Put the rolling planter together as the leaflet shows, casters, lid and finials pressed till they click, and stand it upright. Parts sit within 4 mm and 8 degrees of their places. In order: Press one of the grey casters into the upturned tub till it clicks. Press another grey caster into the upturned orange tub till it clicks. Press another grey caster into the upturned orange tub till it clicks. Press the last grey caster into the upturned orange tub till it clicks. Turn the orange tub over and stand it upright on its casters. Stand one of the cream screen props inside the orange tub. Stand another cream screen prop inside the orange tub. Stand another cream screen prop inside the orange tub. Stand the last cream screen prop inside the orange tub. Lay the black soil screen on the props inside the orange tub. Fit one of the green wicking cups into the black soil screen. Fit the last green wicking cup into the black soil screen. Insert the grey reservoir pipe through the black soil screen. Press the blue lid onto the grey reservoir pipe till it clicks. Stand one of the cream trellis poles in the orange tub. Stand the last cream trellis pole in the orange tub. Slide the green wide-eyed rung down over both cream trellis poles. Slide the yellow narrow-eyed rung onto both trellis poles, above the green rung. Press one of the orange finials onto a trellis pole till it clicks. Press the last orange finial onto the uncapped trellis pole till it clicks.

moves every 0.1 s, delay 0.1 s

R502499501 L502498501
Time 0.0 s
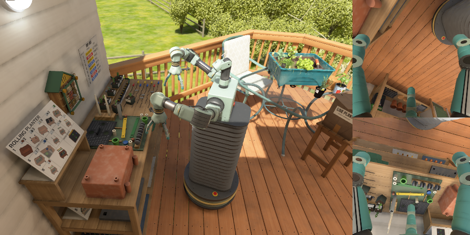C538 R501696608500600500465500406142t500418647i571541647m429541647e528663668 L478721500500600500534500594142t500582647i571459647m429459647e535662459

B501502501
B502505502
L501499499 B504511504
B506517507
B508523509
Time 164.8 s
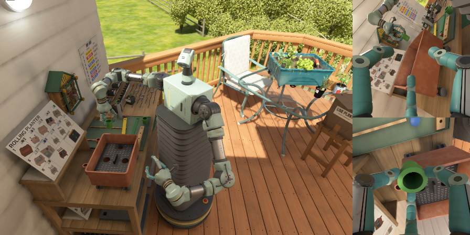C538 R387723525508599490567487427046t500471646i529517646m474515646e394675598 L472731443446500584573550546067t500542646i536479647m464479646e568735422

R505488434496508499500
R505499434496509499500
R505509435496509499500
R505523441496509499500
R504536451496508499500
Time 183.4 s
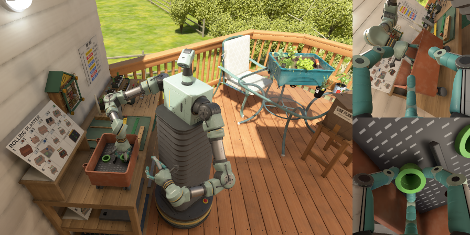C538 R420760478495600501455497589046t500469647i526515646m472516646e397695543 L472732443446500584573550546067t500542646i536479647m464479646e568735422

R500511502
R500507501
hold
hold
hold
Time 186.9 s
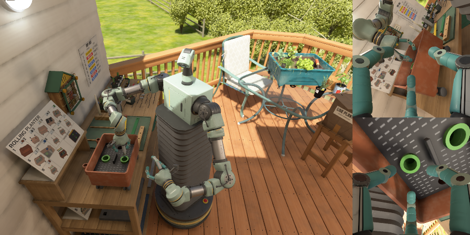C538 R420744478495600501455497589060t500462647i533519647m468519646e395685543 L472731443446500584573550546067t500542646i536479647m464479646e568735422

B496493493
B490484484
B488479479
B491484484
hold
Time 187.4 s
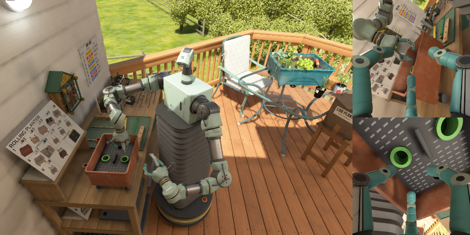C538 R416744491495600501459497591060t500462647i533519647m468519646e395685558 L467731453451500587575550543067t500542646i536479647m464479646e561735428

R502500494501500500500
hold
hold
hold
hold
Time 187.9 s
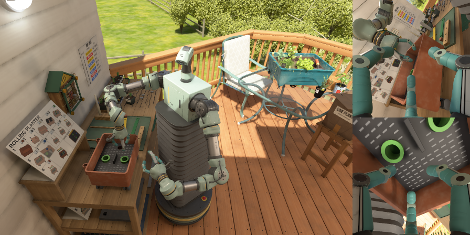C538 R416745490495600502460496591060t500462647i533519647m468519646e395685557 L467732452451499587575550543067t500542646i536479647m464479646e561735428

hold
hold
hold
R501499498
hold
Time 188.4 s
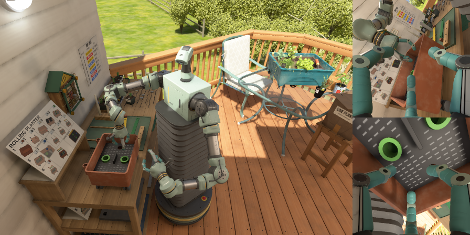C538 R416744492495600501460497592060t500462647i533519647m468519646e395685557 L466731455451500587575550542067t500542646i536479647m464479646e561735428

hold
R499491508t500505500i496497500m503498500
R497483515500501500500t500504499i495497499m504498499
R493480527499502500500t500511497i486492496m513492496
R490482538500503499500t500503499i497498499m502498499
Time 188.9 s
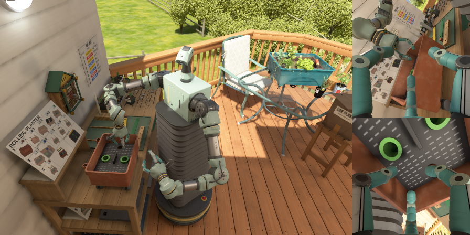C538 R415741494495600501460497592051t500466646i529517646m471517646e394683561 L466731454451500587575550542067t500542646i536479647m464479646e561735428

R486486551500503499500t500509498i490494497m510494498
R484489560500504499500t500496502i505503502m495503503
R482492565500504499500m495503502
R482494567500504499500
R482495568500504500500
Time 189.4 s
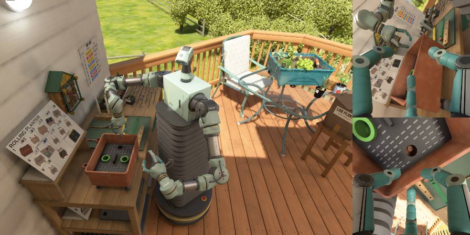C538 R409736517496600501465498594047t500468647i527516646m473515646e391679587 L466731454451500587575550542067t500542646i536479647m464479646e561735428

R482496568500504500500
R482497568500504499500
R482498567500504499500
R482498568500504499500
R482499568500504500500
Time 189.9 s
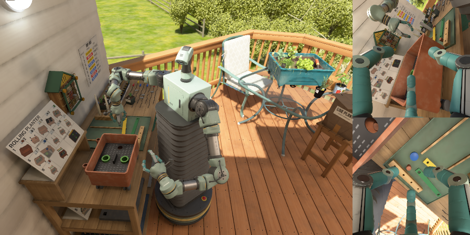C538 R401735543497600500470499595050t500467647i528516647m471516646e397677613 L466731454451500587575550542067t500542646i536479647m464479646e561735428

R482499568500504500500
R483500567500504499500
R483500567500504499500
R482500567500504499500
R482501567500504500500
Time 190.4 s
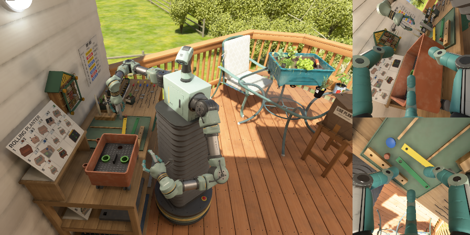C538 R392736575499600500476500597050t500467647i528516647m471516646e416673644 L466731454451500587575550542067t500542646i536479647m464479646e561735428

R482501566500504500500
R483503566500504500500
R482504566501504500500
R482506566500504500500
R483508564500504500500
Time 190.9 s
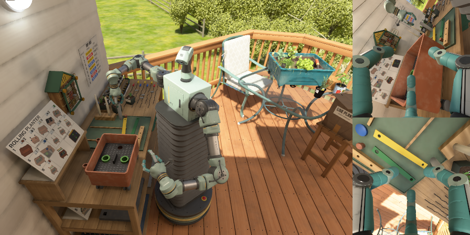C538 R383737604499600500482500598050t500467647i528516647m471516646e432670657 L466731454451500587575550542067t500542646i536479647m464479646e561735428

R485513557500503500500
R488517548501503500500
R492520534501502500500
R496521520500502500500
R499515509
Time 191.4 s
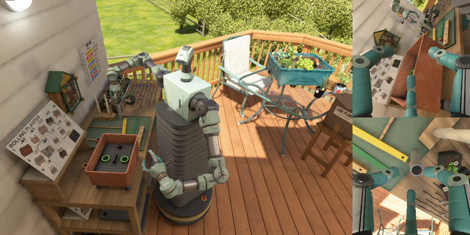C538 R377745625500600500487500599050t500467647i528516647m471516646e437669660 L466731455451500587575550542067t500542646i536479647m464479646e561735428

hold
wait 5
R502498499
hold
hold
hold
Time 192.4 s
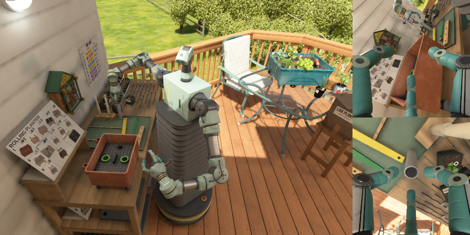C538 R377748627500600499487501599050t500467647i528516647m471516646e437669660 L466731454451500587575550542067t500542646i536479647m464479646e561735428

R501507499501500500500
R501515500e494506497
R502520500
R501519500t500505500i496498500m503498500
R501515500t500506500i496497500m504498500
R502510500t500506500i496497500m504498500
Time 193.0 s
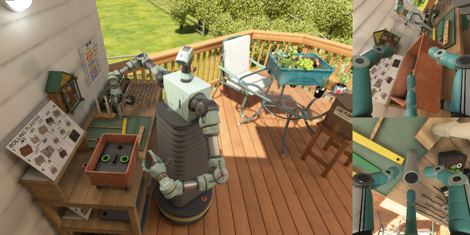C538 R377754627500600500487500599048t500468647i528516647m472516646e435671659 L466731454451500587575550542067t500542646i536479647m464479646e561735428

R502505500t500506500i496497500m504498500
Rt500506500i495498500m504498500
Rt500506500i495498500m504498500
Rt500506500i495498500m504498500
Rt500506500i496497500m504498500
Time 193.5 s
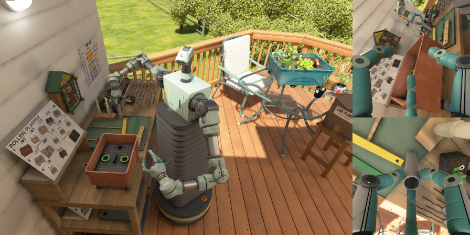C538 R377757627500600500487500599031t500478647i521512647m478513646e434671659 L466731454451500587575550542067t500542646i536479647m464479646e561735428

Rt500500499i500499499m501499500
Rt500508496i489493495m510494496
Rt500517491i480488488m519488489
Rt500523488i473484483m526485484
hold
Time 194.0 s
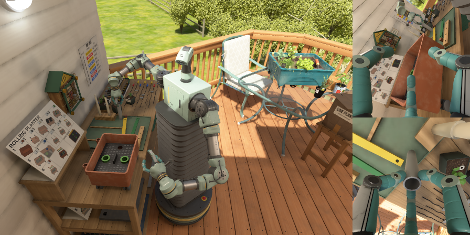C538 R377757627500600500487500599025t500482646i518511646m481511646e434671659 L466731455451500587575550542067t500542646i536479647m464479646e561735428

Rt500515493i481488490m519490490
Ri482488490m518490490
R502495500
R502490500
R501482500
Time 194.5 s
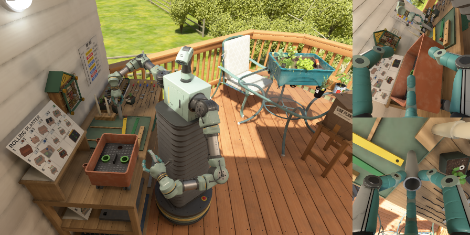C538 R377756627500600500487500599025t500482646i518511646m481511646e435671659 L466731454451500587575550542067t500542646i536479647m464479646e561735428

R501473500
R501463500501501500500
R501453499501502500500
R499445496502503500500
R497439493502503500500e495499498
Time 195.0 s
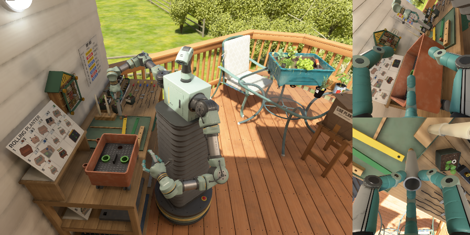C538 R377740626500600501489499599025t500482646i518511646m481511646e437668660 L466731455451500587575550542067t500542646i536479647m464479646e561735428

R495437488503504500500i481487489m519489490
R493436481503504500500t500518491i478486487m522488488
R492440474503504499500t500520490i476485485m524487486
R491444466502504499500t500521489i475484483m525486484
R491451457502504499500
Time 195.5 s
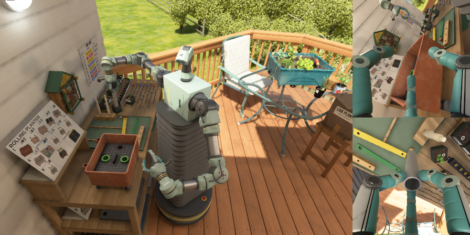C538 R373716620500600505494495600025t500482646i518511646m481511646e432668657 L466731455451500587575550542067t500542646i536479647m464479646e561735428

R493458449502504500500t500520489
R495465443503504500500e456501459 Le500500500
R497470440503504500500t500518491i477486487m522487488e459492457
R500474437503504500500t500514493i482489490m517490491e463483457 Le498497499
R503479436502504500500e467480456
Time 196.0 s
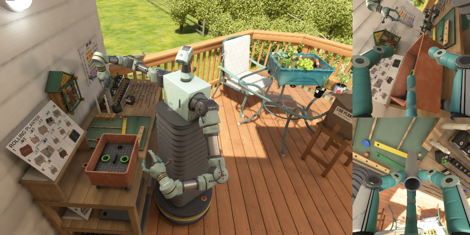C538 R370700597501600508500492600025t500482646i518511646m481511646e415669643 L466731454451500587575550542067t500542646i536479647m464479646e561735428

R505483436502504500500e470477454
R507486436503504500500e473478453
R509488435503504501500e475478450
R512490435502504501500e478480450
R514492435502504500500e481480448
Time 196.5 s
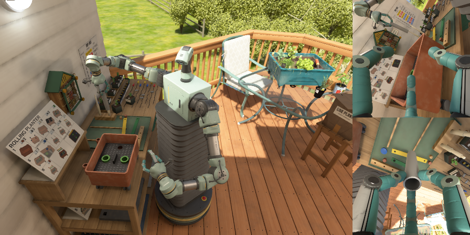C538 R372694569501599513506487599025t500482646i518511646m481511646e402660623 L466731454451500587575550542067t500542646i536479647m464479646e561734428

R516494435502504500500e484479446
R518495436502504500500e487479445
R520496436502504501500e490479443
R522496437502504501500t500517492i479487488m520489489e493481441
R524497438502504501500t500515493i482488490m518490491e495487440
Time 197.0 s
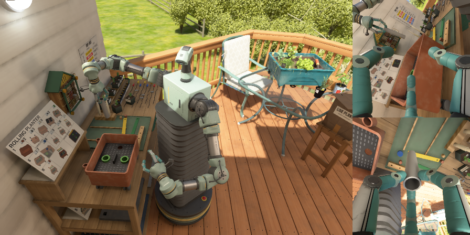C538 R380692538501599517512483598025t500482646i518511646m481511646e395649595 L466731454451500587575550542067t500542646i536479647m464479646e561734428

R527499440502504500500e497493438
R529499441502504500500
R532501442502504501500
R535502444502504501500
R539506448502503501500
